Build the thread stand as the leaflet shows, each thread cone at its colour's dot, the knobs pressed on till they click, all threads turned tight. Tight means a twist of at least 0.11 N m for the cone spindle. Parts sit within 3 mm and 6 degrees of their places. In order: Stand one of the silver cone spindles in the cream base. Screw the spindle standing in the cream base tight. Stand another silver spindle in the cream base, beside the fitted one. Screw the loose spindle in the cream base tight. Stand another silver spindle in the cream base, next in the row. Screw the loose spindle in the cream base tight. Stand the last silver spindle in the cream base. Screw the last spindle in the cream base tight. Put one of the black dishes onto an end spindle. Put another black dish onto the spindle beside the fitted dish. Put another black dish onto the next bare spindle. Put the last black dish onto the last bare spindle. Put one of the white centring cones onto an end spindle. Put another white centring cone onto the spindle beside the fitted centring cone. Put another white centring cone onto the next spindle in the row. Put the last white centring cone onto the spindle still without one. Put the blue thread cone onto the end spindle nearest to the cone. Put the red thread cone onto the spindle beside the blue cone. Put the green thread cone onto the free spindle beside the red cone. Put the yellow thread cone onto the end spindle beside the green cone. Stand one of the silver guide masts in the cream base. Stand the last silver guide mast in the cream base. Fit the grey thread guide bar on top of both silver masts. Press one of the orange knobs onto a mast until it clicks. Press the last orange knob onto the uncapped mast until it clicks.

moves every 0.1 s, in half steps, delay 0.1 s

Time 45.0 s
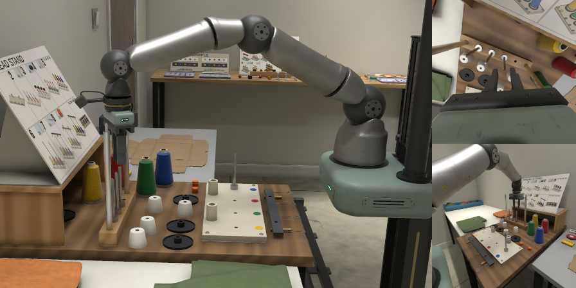C514 R441594566500600500457500590026e523517600

hold
R500516500
R500532500
R500540500
R500540500
R500536500
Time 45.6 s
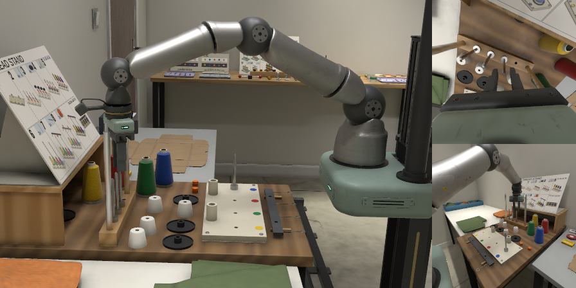C514 R441600566500600500457500590026e522519600

R500530500
R500516500
hold
hold
R500500500500500500474
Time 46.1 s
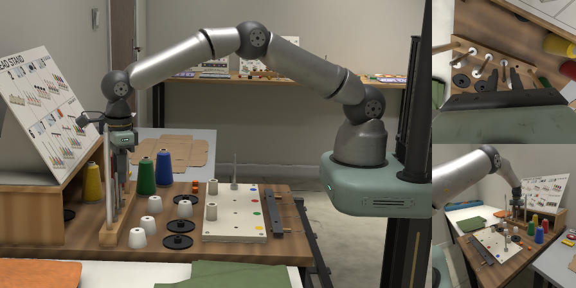C514 R441606566500600500457500590026e521521600

hold
hold
hold
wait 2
R502482500500498500500
R510464502500490500500
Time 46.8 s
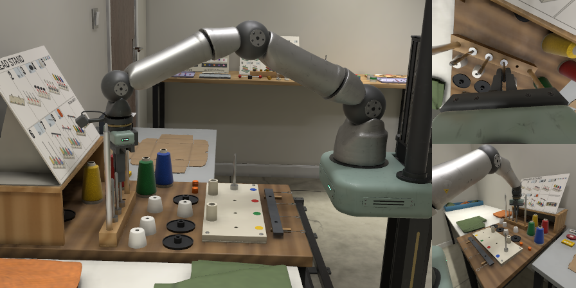C514 R441606566500600500457500590007e521521600

R538464515500466500500
R568474525500438500500e539424547
R580482529500420500500
R580488527500410500500
R576494525500406500500
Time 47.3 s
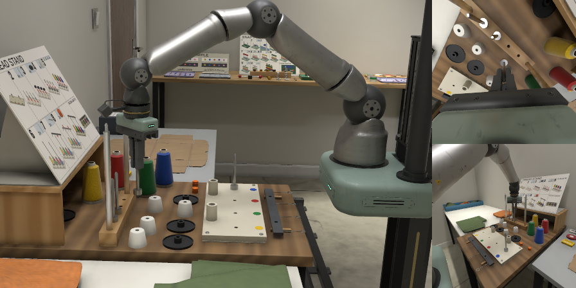C514 R453598571500600500423500564007e529506608

R570496523500406498500
R566498523502408498500
R564500523500408500500
R564498521500406500500
R562500521500406500500
